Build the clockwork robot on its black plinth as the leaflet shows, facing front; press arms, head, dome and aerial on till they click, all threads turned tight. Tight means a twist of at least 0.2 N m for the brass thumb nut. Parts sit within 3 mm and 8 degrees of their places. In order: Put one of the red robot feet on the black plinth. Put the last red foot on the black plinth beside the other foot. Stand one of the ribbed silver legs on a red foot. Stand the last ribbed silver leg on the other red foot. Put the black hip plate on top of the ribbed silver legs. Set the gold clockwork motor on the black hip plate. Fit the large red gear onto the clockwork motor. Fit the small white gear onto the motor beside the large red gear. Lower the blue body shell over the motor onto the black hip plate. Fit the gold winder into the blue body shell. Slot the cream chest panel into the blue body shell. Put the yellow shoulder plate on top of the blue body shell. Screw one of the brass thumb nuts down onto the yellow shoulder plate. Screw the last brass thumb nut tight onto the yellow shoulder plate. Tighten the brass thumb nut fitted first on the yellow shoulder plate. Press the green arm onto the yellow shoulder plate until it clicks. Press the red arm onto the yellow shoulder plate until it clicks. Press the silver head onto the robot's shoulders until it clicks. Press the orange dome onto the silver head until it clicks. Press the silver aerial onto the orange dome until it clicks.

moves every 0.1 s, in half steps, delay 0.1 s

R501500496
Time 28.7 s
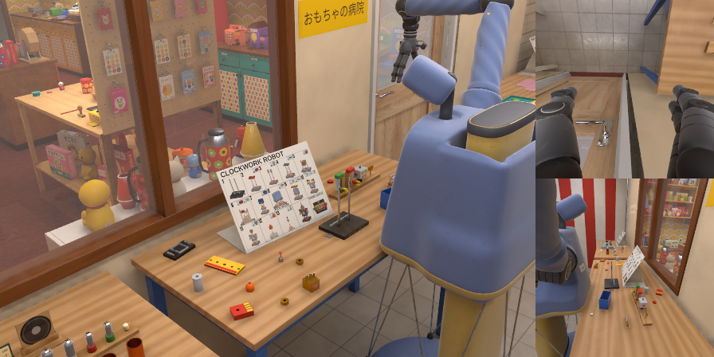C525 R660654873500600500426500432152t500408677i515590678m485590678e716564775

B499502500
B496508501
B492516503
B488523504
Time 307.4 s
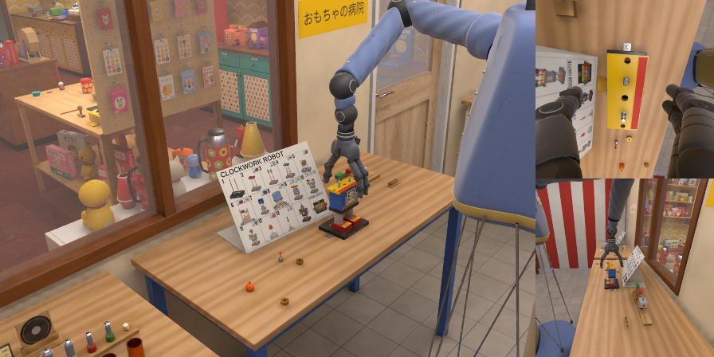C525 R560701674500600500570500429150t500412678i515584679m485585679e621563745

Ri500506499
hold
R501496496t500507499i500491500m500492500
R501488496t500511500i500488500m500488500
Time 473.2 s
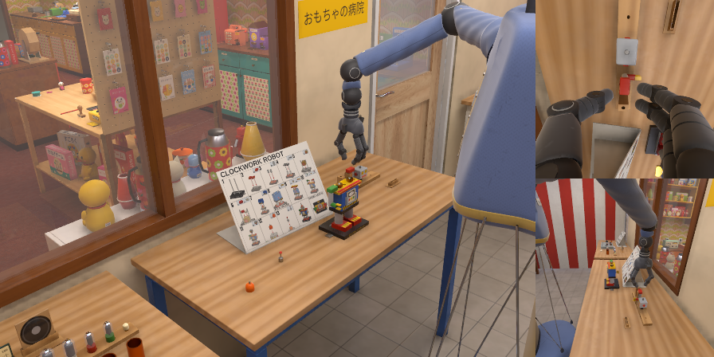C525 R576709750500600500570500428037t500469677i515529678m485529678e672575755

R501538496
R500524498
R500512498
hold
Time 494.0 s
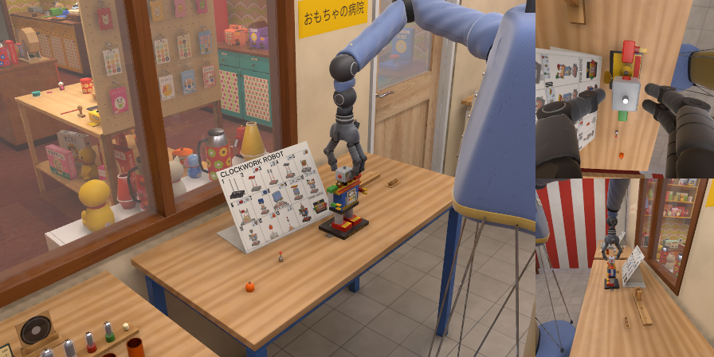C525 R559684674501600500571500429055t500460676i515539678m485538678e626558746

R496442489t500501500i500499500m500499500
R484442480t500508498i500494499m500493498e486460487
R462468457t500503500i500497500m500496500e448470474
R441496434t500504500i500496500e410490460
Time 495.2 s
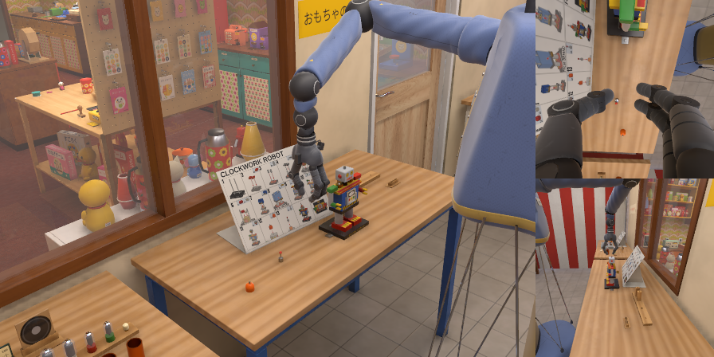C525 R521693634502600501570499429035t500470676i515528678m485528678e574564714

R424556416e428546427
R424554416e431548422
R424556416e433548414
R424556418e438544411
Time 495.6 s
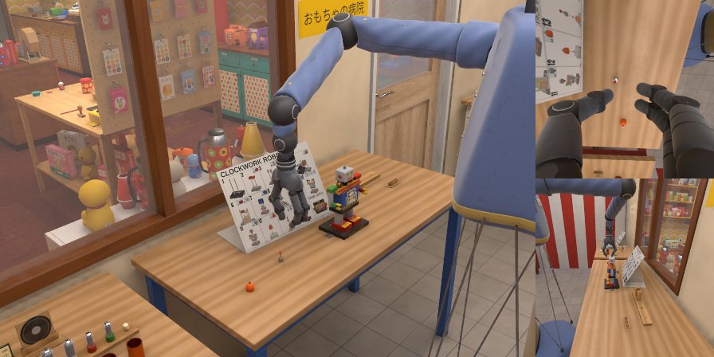C525 R504705616502600500570499429036t500470676i515528678m485528678e557574695

R426556418
R426556418
R427552421499500504500
R434550426e460540410
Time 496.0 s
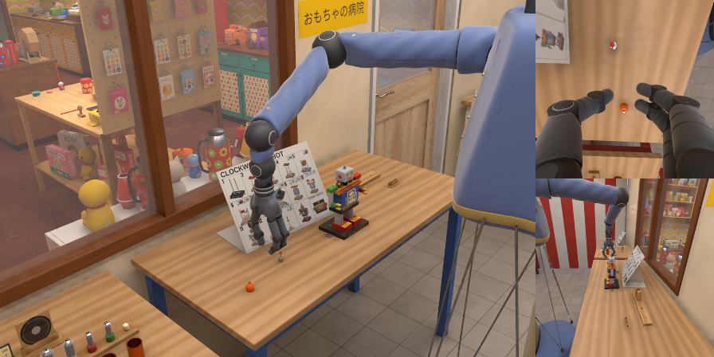C525 R487717598501600500570499429036t500470676i515528678m485528678e545585673

R444544439
R454536449
R466524466
R478516477500502502500
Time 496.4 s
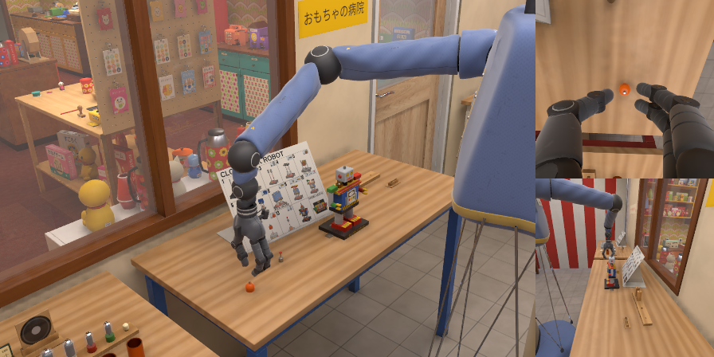C525 R476725587501600500570500429036t500470676i515528678m485528678e540591658

R488510489
hold
hold
hold
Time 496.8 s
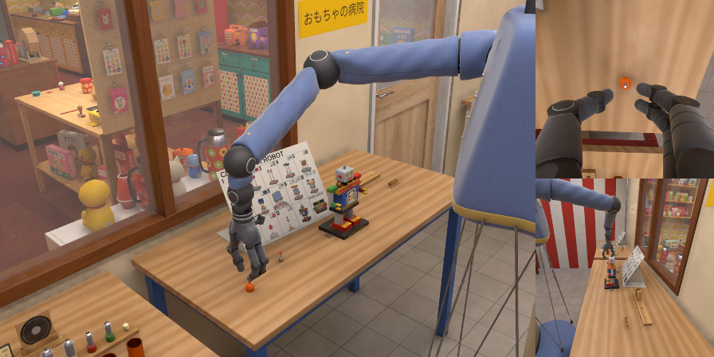C525 R474726585500600500570500428036t500470676i515528678m485528678e539592656

hold
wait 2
R502502500
hold
hold
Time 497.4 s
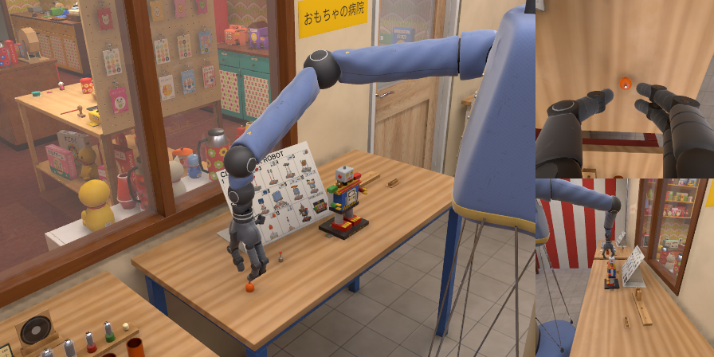C525 R474726586500600500570500428036t500470676i515528678m485528678e539592656

hold
R503518503
R505538505500498500500
R503550503
R504550501
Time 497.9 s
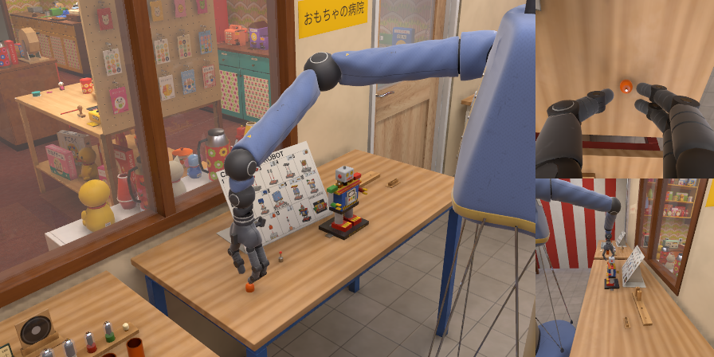C525 R475731587500600500570500429036t500470676i515528678m485528678e540597655

R502540500
R502526500
R502512498
hold
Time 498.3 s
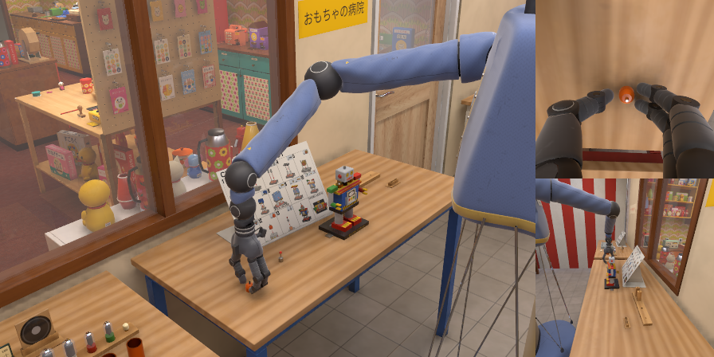C525 R475739587500600500570500429036t500470676i515528678m485528678e540601654

hold
hold
Rt500505500i500495500m500496500
hold
Rt500505500i500495500m500496500
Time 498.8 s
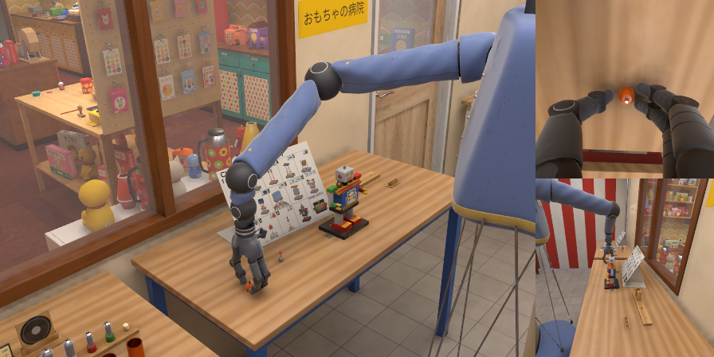C525 R475739587500600500570500429031t500472676i515526678m485527678e540601654

Rt500505500i500495500m500496500
Rt500505500i500495500m500496500
Rt500505500i500495500m500496500
Rt500505500i500495500m500496500
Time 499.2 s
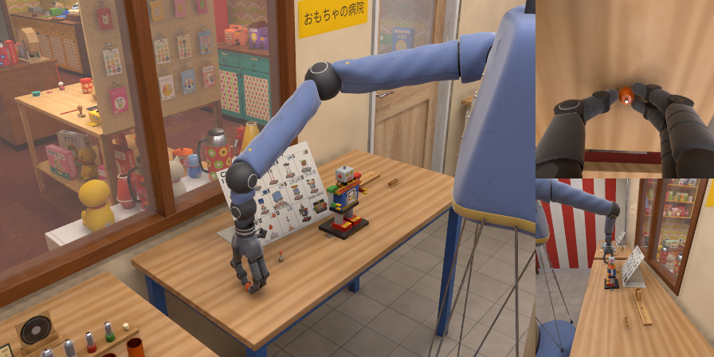C525 R475739587500600500570500429020t500479676i515520678m485522678e540601654

Rt500499500i500495500m500501500
Rt500503499i500497499m500498499
R500502500t500511496i500493497m500492498
Rt500515494i500491496m500489497
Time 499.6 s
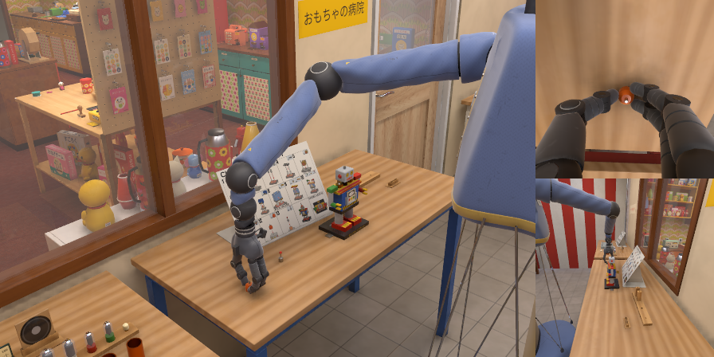C525 R475739587500600500570500429017t500479677i515517678m485521678e540601654

hold
Rt500513495i500490497
Rt500513495i500490496
Rm500489496
Rt500514495i500489496
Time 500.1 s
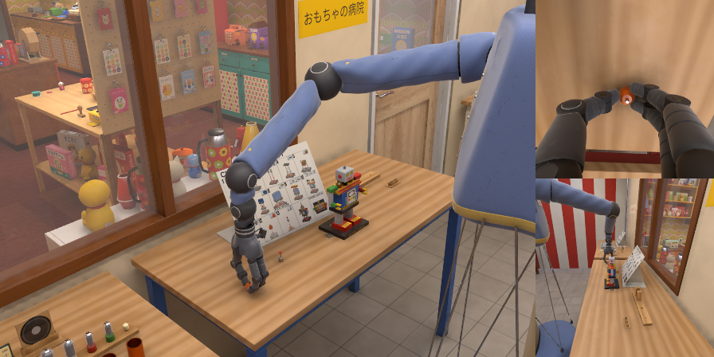C525 R475739587500600500570500429015t500481676i515517678m485521678e540601654

hold
R502488498t500515494m500488496e498486500
R502462498
R510436510i500488496
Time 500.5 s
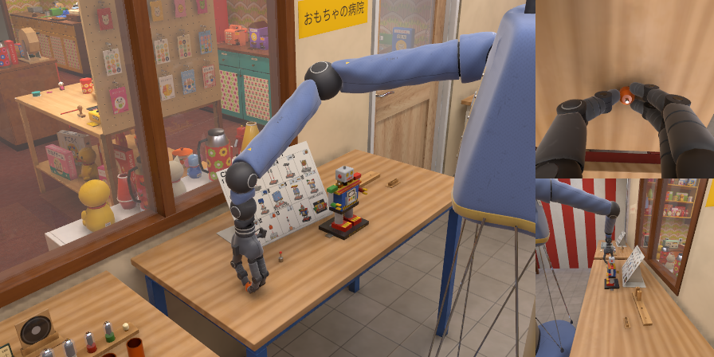C525 R475737587500600500570500429014t500482676i515517678m485520678e540598655

R529416527t500516494m500487496
R547410549t500517493i500487495m500486495
R563418567t500518492i500486494m500485495e536434598
R575430578e543438602
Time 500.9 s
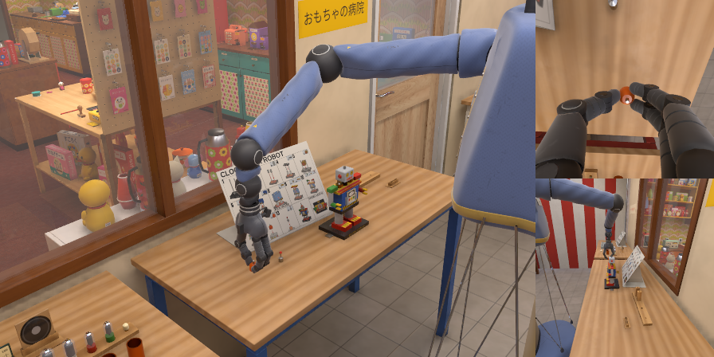C525 R482719595499600500570501429014t500482676i515517678m485520678e545584672

R582438583500500498500e551448605
R584444586
R583446588
R583448588e569452597
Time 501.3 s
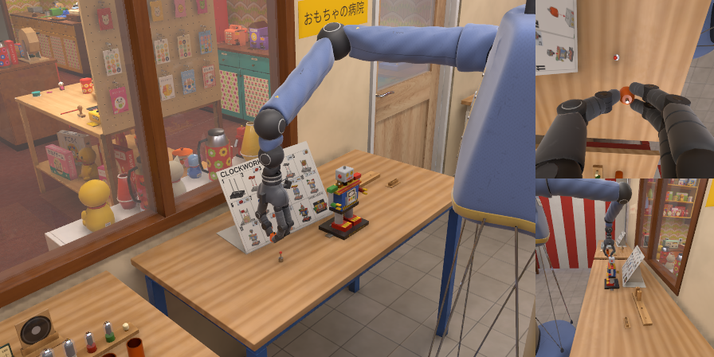C525 R500705613498600500570501429014t500482676i515517678m485520678e558573696

R585450588e574452592
R586450586e579456587
R586452586e586462584
R585448588e594460584
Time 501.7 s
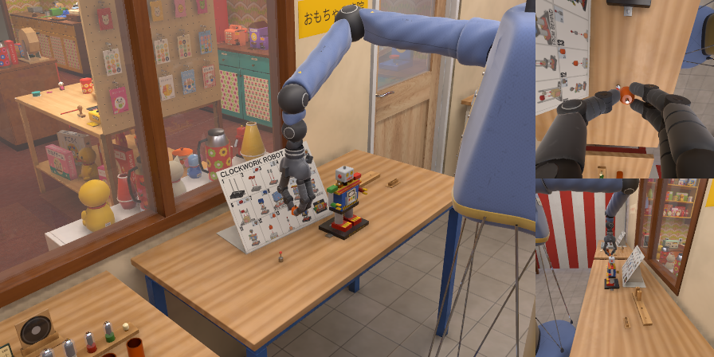C525 R518693632499600500570501429014t500482676i515517678m485520678e576563716

R586450586e598460579
R584450586e603462573
R586450586e610466569
R584452586e615468564
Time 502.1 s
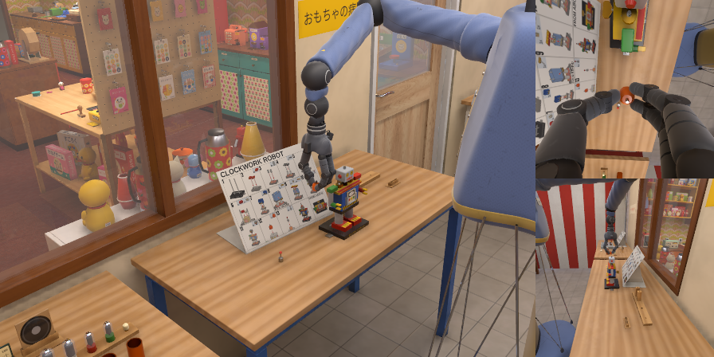C525 R535683649499600499570500429014t500482676i515517678m485520678e594557729

R580454583e618470558
R576464576
R566476565
R547494547
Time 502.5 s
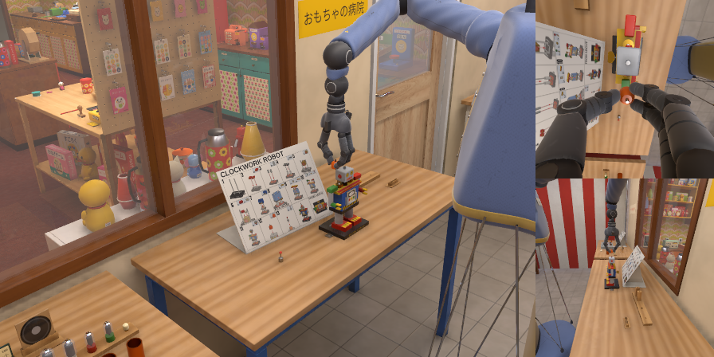C525 R554672669499600499570500429014t500482676i515517678m485520678e625551744

R529512527
R514516511502500498500
R505510503
R504504499502500498500
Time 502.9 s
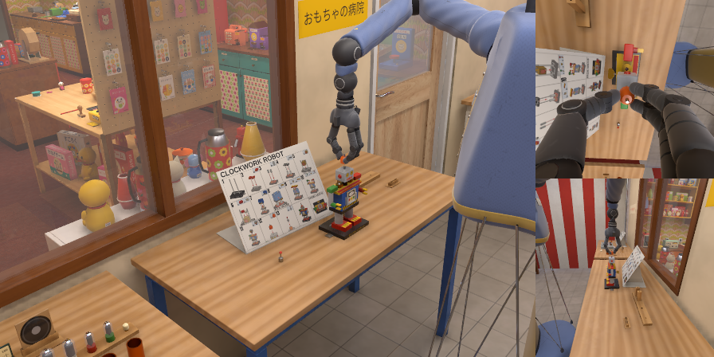C525 R559674675500600499570500429014t500482676i515517678m485520678e630553747

R502502498
hold
hold
hold
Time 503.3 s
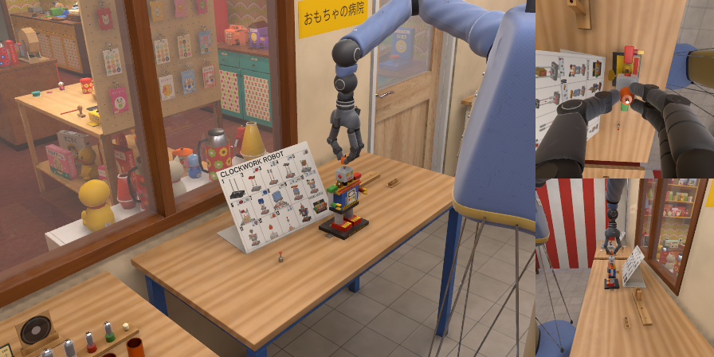C525 R560674675500600500570500429014t500482676i515517678m485520678e630553746

hold
hold
hold
R501500494
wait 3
R501508496496502499500
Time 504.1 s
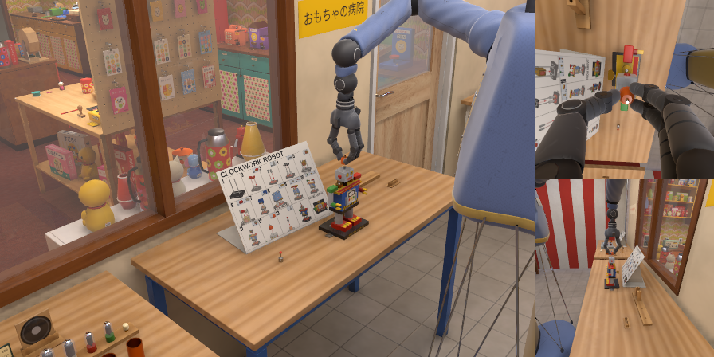C525 R560674675500600500570500429014t500482676i515517678m485520678e629553746

R501514496494502499500
R500514498496500499500
R499510496e500500500
R499510494
